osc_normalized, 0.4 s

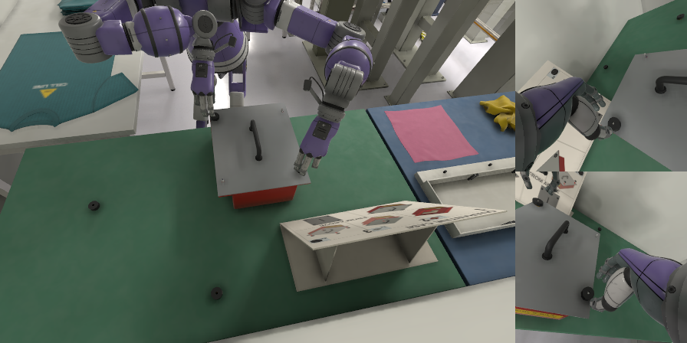R 376 78 166, 1 0 -100, 100 1 1, 42, tips 15 18 125, 24 76 125, 6 75 125, -10 40 66. L 560 375 166, 1 0 -100, -92 38 -1, 42, tips 15 -19 124, 24 -75 125, 6 -75 125, -10 -40 66. Base. Camera 965 263 731, -54 -2 -84, -8 100 2

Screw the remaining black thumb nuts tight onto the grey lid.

[0.303, -0.307, 0.161, 0.004, 0.004, 0.175, 0.13, 0.000, 0.000, 0.000, 0.000, 0.000, 0.000, 0.000, 0.000, 0.000, 0.000, 0.000, 0.000, 0.182, -0.079, 0.161, 0.004, 0.010, 0.134, 0.13, 0.000, 0.000, 0.000, 0.000, 0.000, 0.000, 0.000, 0.000, 0.000, 0.000, 0.000, 0.000, 0.000, 0.000, 0.000]
